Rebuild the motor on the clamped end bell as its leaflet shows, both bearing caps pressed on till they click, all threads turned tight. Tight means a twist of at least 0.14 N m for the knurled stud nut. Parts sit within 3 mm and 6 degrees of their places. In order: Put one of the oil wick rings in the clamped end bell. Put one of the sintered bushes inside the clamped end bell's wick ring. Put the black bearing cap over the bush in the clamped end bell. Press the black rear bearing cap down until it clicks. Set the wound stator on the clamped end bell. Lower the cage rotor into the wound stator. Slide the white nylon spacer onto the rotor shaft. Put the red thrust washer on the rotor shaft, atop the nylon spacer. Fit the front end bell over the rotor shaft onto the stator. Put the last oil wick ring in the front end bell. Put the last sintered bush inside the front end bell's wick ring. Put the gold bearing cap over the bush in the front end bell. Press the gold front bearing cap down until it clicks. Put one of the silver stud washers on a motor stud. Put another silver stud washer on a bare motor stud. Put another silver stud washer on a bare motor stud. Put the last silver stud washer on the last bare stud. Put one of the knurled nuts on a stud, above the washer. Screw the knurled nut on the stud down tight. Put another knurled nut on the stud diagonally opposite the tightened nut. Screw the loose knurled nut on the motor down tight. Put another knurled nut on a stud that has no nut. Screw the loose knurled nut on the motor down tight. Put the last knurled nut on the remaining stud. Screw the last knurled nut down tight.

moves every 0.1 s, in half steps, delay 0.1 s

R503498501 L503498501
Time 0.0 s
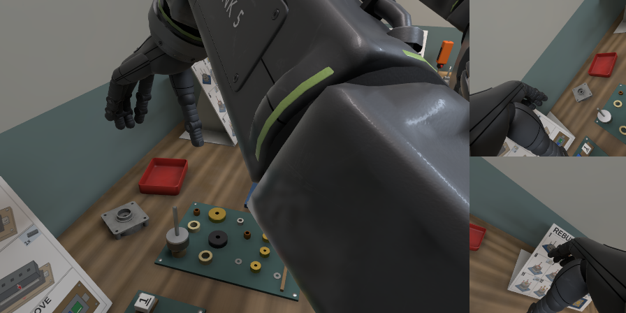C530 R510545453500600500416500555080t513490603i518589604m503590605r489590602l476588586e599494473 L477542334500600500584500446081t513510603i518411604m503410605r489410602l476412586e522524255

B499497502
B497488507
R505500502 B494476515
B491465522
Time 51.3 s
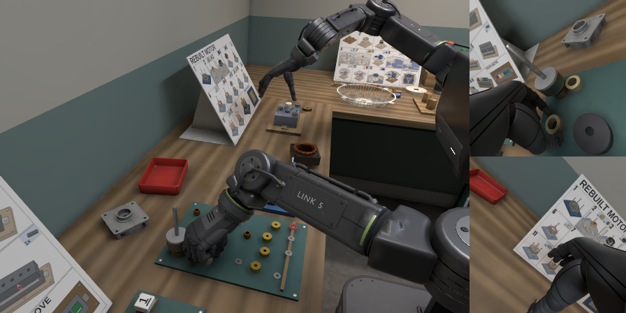C530 R531581474500600500404500528080t513490603i518589604m503590605r489590602l476588586e610530519 L486616352499600500594501534018t512482604i513439605m505463562r492466555l482467550e567570310

Lt500496500i500505500
Lt500497500i500505500
Lt500499500i500502500
Lt500497499i501504499
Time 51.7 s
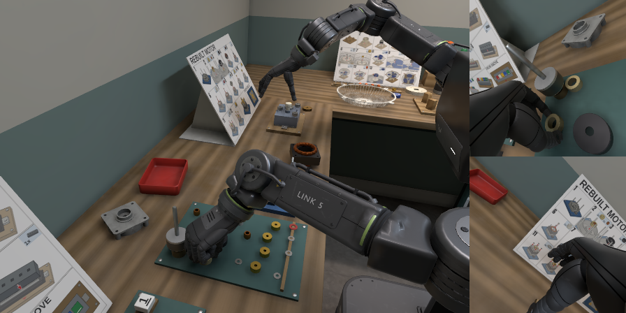C530 R531581474500600500404500528080t513490603i518589604m503590605r489590602l476588586e610530519 L486616352499600500594501534013t513478604i512443605m505463562r492466555l482467550e567570310

Lt500493498i501507498m500500497r500500498l500500498
hold
Lt501492499r500500497
Lm500500497l501500498
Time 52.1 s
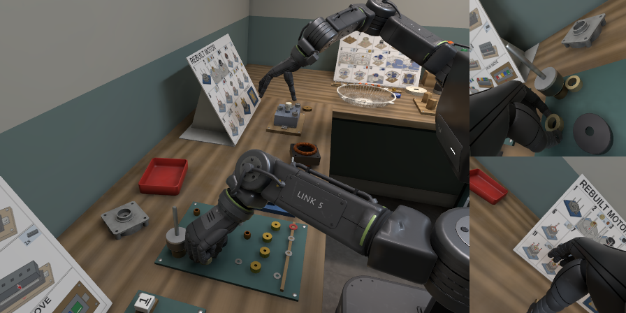C530 R531581474500600500404500528080t513490603i518589604m503590605r489590602l476588586e610530519 L486616352499600500594501534011t513478604i513444605m505463560r492466554l482467549e567570310

Lr500500498
Lt500493498i501507498m500500497r500500498l501500498
hold
Lm500500498r500500498l500500498
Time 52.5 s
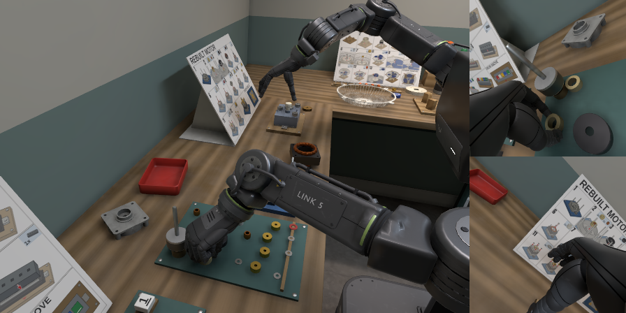C530 R531581474500600500404500528080t513490603i518589604m503590605r489590602l476588586e610530519 L486616352499600500594501534011t513477604i512444605m506463557r492466551l483467546e567570310

L504492500
L504482502
L509468509498504500500
L514456518498510500500
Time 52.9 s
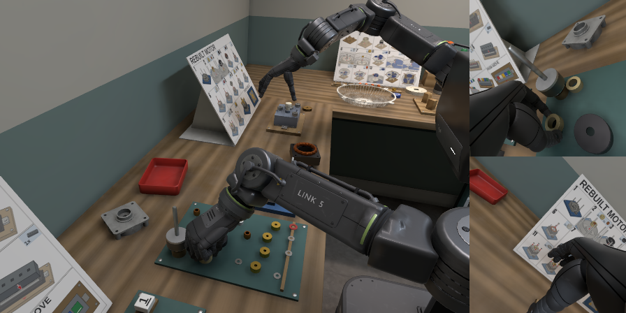C530 R531581474500600500404500528080t513490603i518589604m503590605r489590602l476588586e610530519 L486615352499600500594501534011t513477604i513444605m506463555r492467550l482467545e567569310

L529446535498518500500e503472492
L546440561500526500500e498456496
L562438585500532500500e496446498
Re498504500 L574444600500536500500e493442505
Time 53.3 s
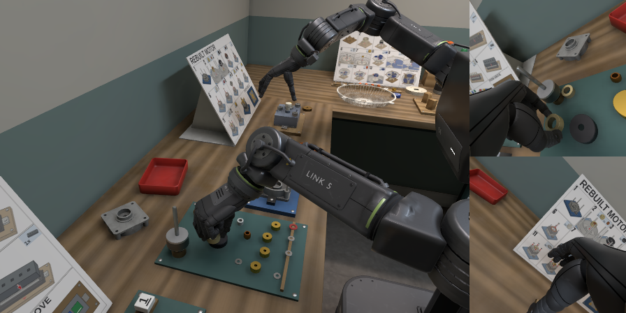C530 R530581474500600500404500528080t513490603i518589604m503590605r489590602l476588586e610530519 L491606359499600500597501524011t513477604i513444605m506463555r492467550l482467545e567565309

L580450607500536500500e491438511
L581454609500536498500i501507499m500500499r500499499l500499499e486436519
L581454611500536498500e481432530
L581456611500536498500e480426536
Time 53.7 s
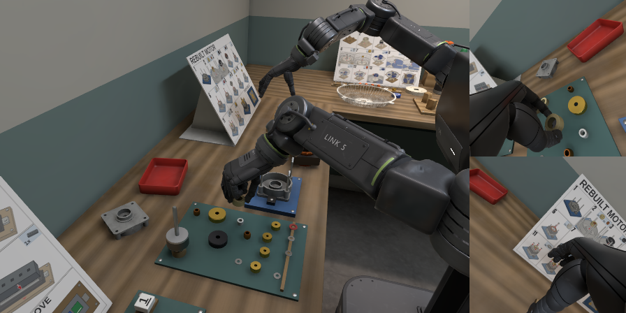C530 R531581474500600500404500528080t513490603i518589604m503590605r489590602l476588586e610530519 L503598376498600500600502503011t513477604i512444605m506463555r492466549l482467544e566556310

L583456611500538498500e482420542
L583458611500536498500r500499499l500499500e481422550
L580474607500536498500e479442552
L574502600500536498500
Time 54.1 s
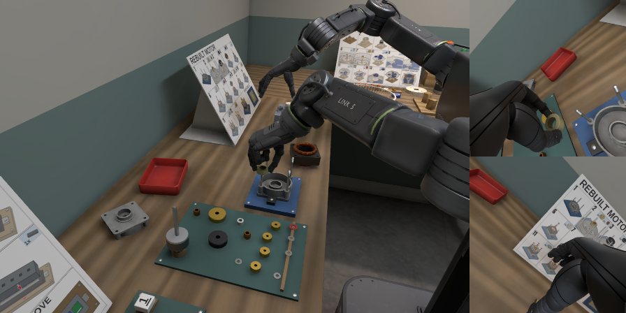C530 R531581474500600500404500528080t513490603i518589604m503590605r489590602l476588586e610530519 L516591394498600500599502483011t513477604i512444605m506463554r492465548l482466544e563543316

L558536578500532498500
L537568548500524498500
L518580522
L507574507
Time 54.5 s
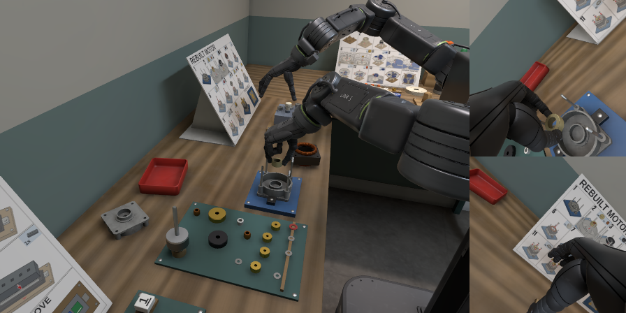C530 R531581474500600500404500528080t513490603i518589604m503590605r489590602l476588586e610530519 L525598406499600499594501467011t513477604i512444605m506463554r492465548l482465544e559541324

L504558500
L504542500
L502526500
L502514500
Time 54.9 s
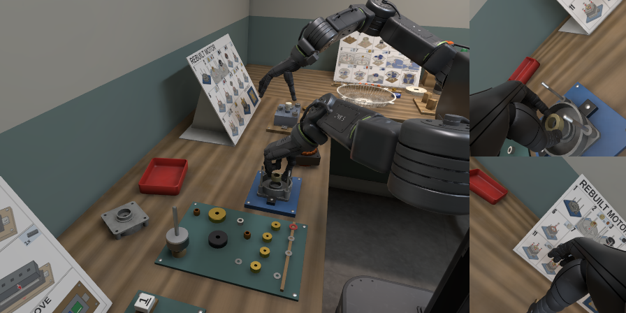C530 R531581474500600500404500528080t513490603i518589604m503590605r489590602l476588586e610530519 L525607407499600500594500465011t513477604i512444605m506463554r492465548l482465544e557546325

hold
hold
hold
hold
L504502500487500505500e492484523
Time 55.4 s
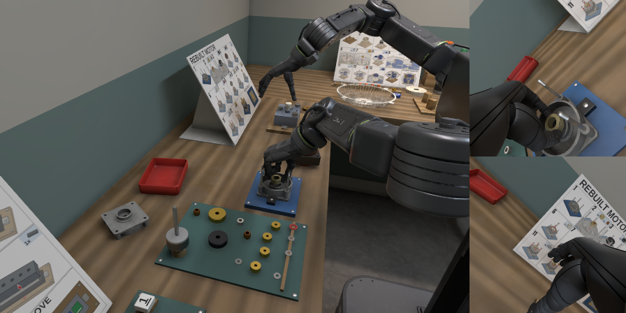C530 R531581474500600500404500528080t513490603i518589604m503590605r489590602l476588586e610530519 L525609407499600500594501465011t513477604i512444605m506463554r492465548l482465544e557547325

L504504502477500510500
L504506504473500511500
L504506504479500508500e486478543
L504506504487500505500
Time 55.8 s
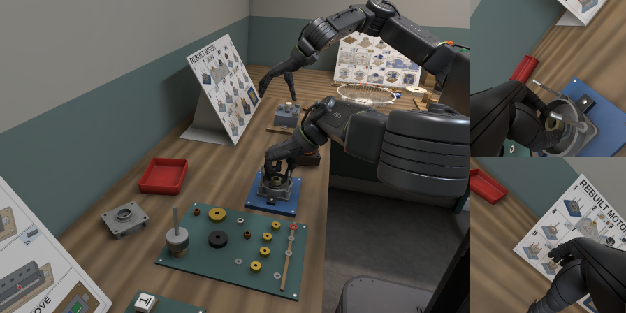C530 R531581474500600500404500528080t513490603i518589604m503590605r489590602l476588586e610530519 L525610407495599488594501465011t513477604i512444605m506463554r492465548l482465544e555544331

Le496480522
L502502502500500500500
L502500502504500498500
L502500498513500495500
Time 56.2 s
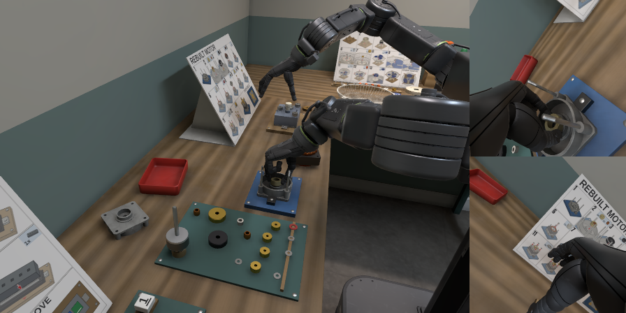C530 R531581474500600500404500528080t513490603i518589604m503590605r489590602l476588586e610530519 L525610407494599486594501465011t513477604i512444605m506463554r492465548l482465544e554542333

L502500496519500494500
L501500494521500494500
L498500496517500494500
L498500496513500495500e506522479
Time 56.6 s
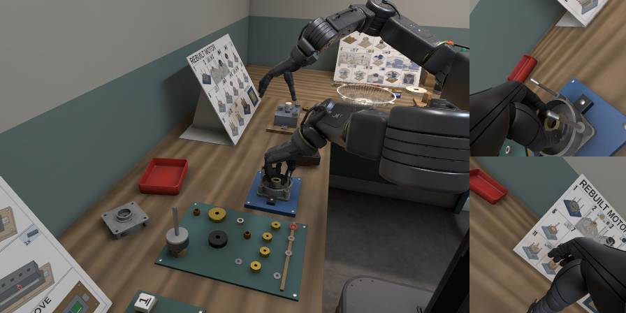C530 R531581474500600500404500528080t513490603i518589604m503590605r489590602l476588586e610530519 L525611407497600495594501466011t512477604i512444605m506463554r492465548l482465544e555544329

L500500496508500497500
hold
hold
hold
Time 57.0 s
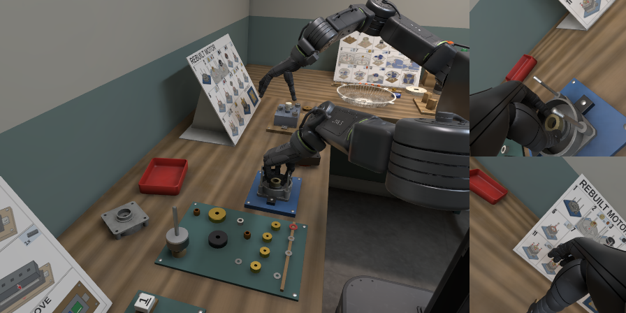C530 R531581474500600500404500528080t513490603i518589604m503590605r489590602l476588586e610530519 L525611407499600500594501465011t512477604i512444605m506463554r492465548l482465544e556546326

Lt500496499i501506498
Lt500499500i500502500
Lt500501500i500499500
Lt500501500i500498500
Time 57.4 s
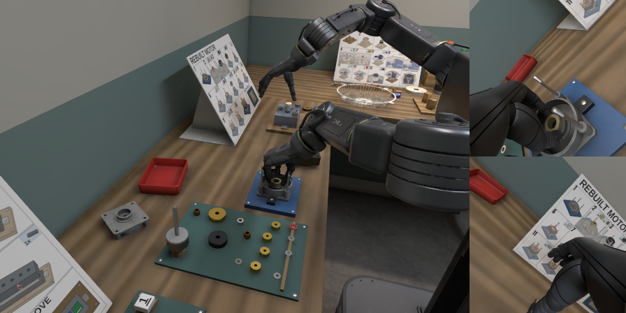C530 R531581474500600500404500528080t513490603i518589604m503590605r489590602l476588586e610530519 L525611407499600500594501465013t512478604i512443606m506463554r492465548l482465544e557546326

Lt500502500i500498500
Lt500502500i500497500
Lt500502500
L502500500i500497500m500500504r500500502l500500501
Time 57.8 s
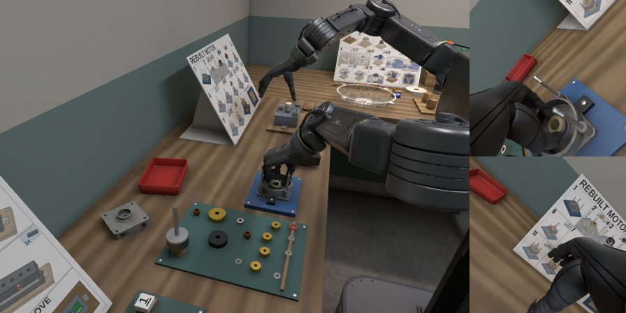C530 R531581474500600500404500528080t513490603i518589604m503590605r489590602l476588586e610530519 L525611407499600500594501466015t512480604i512441606m506463554r492465548l482465544e557546326

Li500499500m500500505r500501503l501502503
Lt500501500m500500505
Lm500500505r500502503l500501502
Lm500500502r500502503l500500501
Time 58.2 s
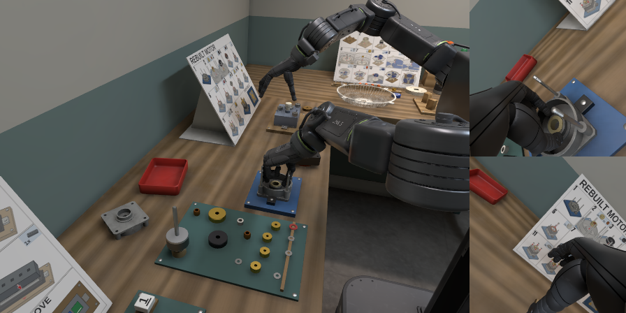C530 R531581474500600500404500528080t513490603i518589604m503590605r489590602l476588586e610530519 L525611407499600500594501466017t512481604i512439606m506463559r492466551l482467546e557546326

Lm500500502l500500501
Lm500500501r500500502l500500501
Ll500500501
L502492500l500500501
L502478500r500499501l500500501
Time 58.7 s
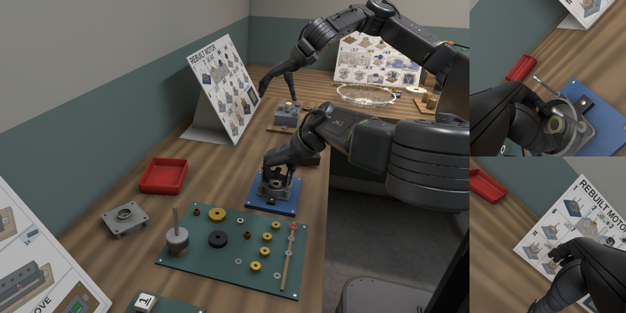C530 R531581474500600500404500528080t513490603i518589604m503590605r489590602l476588586e610530519 L525611407499600500594501466018t512481604i512439606m506463562r492467554l482467548e557546326

L502460500t500496501i500505500l500500502
L502440500
L501420492t500498500i500503499e515464488
L494398479t501494499i501507499e527452477
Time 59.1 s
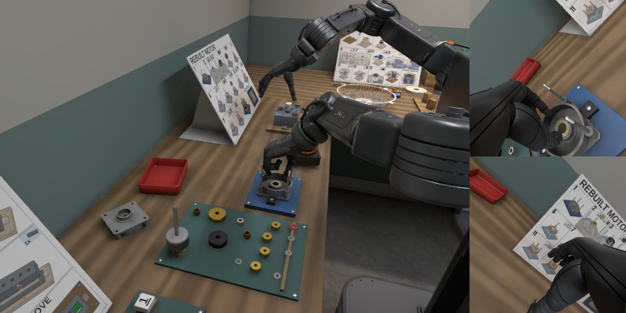C530 R531581474500600500404500528080t513490603i518589604m503590605r489590602l476588586e610530519 L525604407499600500594501466013t512479605i512443606m506463562r492466555l482467550e557544325

L483408454t500499500i500501500
L466448422
L454496397t500501500
L448534384
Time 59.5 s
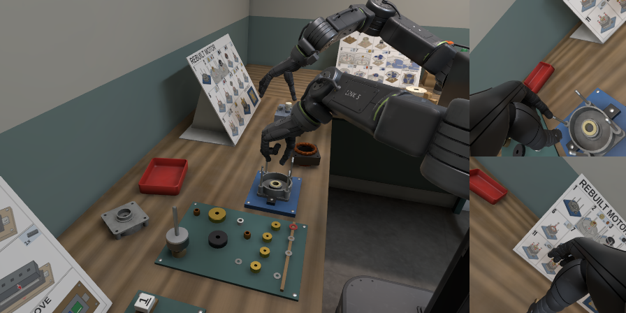C530 R531581474500600500404500528080t513490603i518589604m503590605r489590602l476588586e610530519 L521592399499600500594501465010t512477605i513445605m506463562r492466555l482467550e563539319

L446554382
L448562384
L453560393e539534456
L461556410
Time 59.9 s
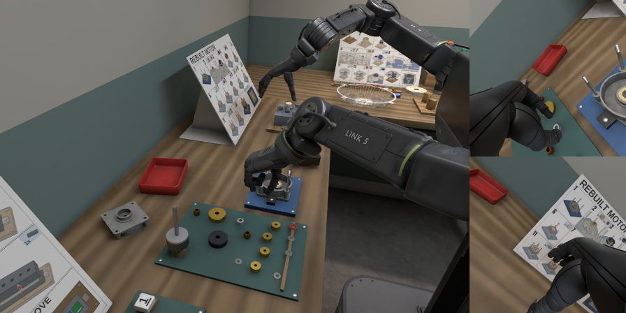C530 R531581474500600500404500528080t513490603i518589604m503590605r489590602l476588586e610530519 L512600379499600500594501465010t512477604i513445605m506463562r492466555l482467550e571547306

L471548433
L480542456
L491530475
L497516490
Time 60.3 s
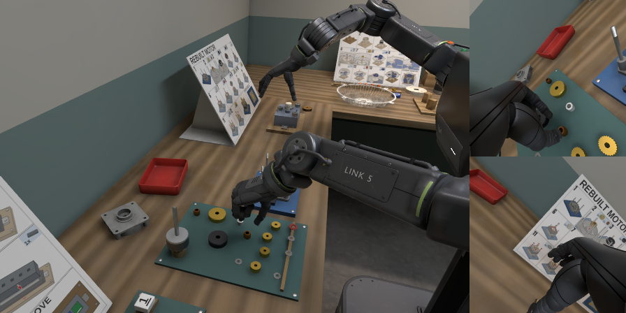C530 R531581474500600500404500528080t513490603i518589604m503590605r489590602l476588586e610530519 L507608368499600500594501465010t512477604i513445605m506463562r492466555l482467550e575551302

hold
L502500500
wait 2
L502508500
L502516502
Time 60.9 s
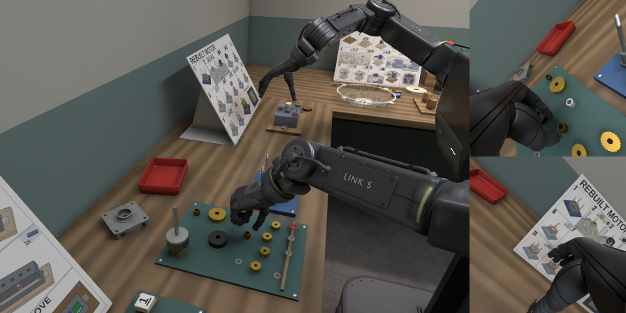C530 R531581474500600500404500528080t513490603i518589604m503590605r489590602l476588586e610530519 L506610367499600500594501465010t512477604i513445605m506463562r492466555l482467550e575552301

L502524502
L502526502
L502524500
L502518500
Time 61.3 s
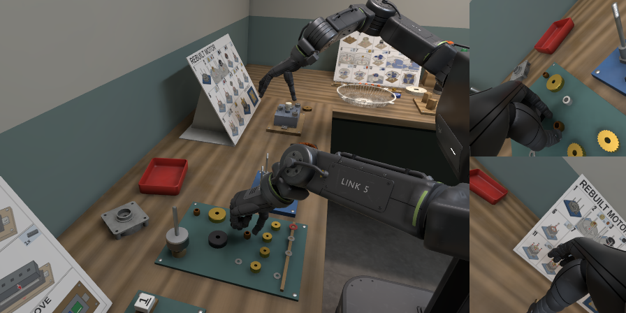C530 R531581474500600500404500528080t513490603i518589604m503590605r489590602l476588586e610530519 L506614368499600500594501466010t512477604i513445605m506463562r492466555l482467550e575553302

hold
hold
hold
Lt500497500i500503500
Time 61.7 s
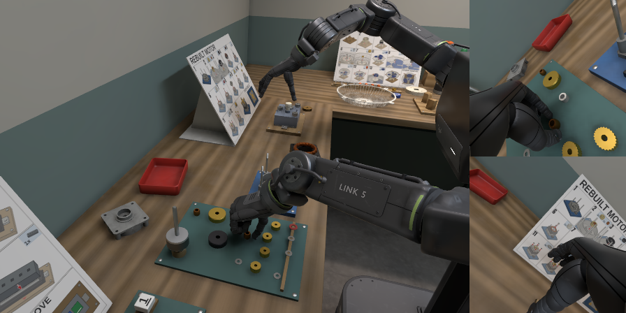C530 R531581474500600500404500528080t513490603i518589604m503590605r489590602l476588586e610530519 L506616368499600500594501466010t512477604i513445605m506463562r492466555l482467550e574554302

Lt500495500i500505500
Li500506500
Lt500496500i501506500
Lt500499499i500503499
Lt501494498i501507497m500500499r500500499l500500499
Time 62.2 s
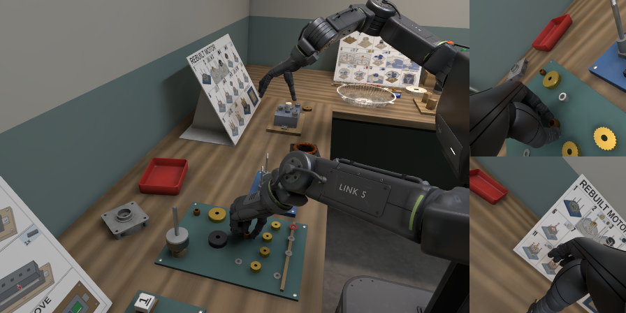C530 R531581474500600500404500528080t513490603i518589604m503590605r489590602l476588586e610530519 L506616368499600500594501465005t512474605i513449606m506463562r492466555l482467550e574554302

L502500500t501493498m500500497r500500497l501500498
Lt501492498
Lm500500497l501500498
Lt500495499i500504499m500500497r500500498l500500498
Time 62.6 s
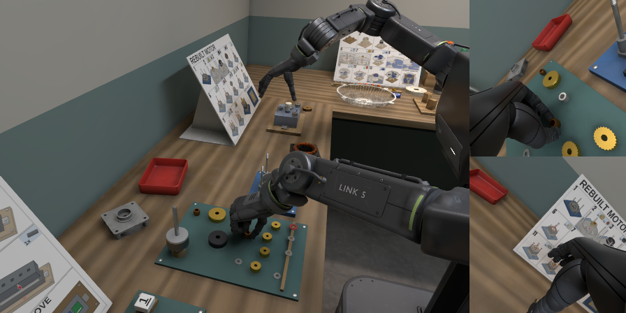C530 R531581474500600500404500528080t513490603i518589604m503590605r489590602l476588586e610530519 L506616367499600500594501466004t513473604i513450605m506463560r492466553l482467548e574554302

hold
Lr499499499
Li501505499l500499499
L502492502
L502482502
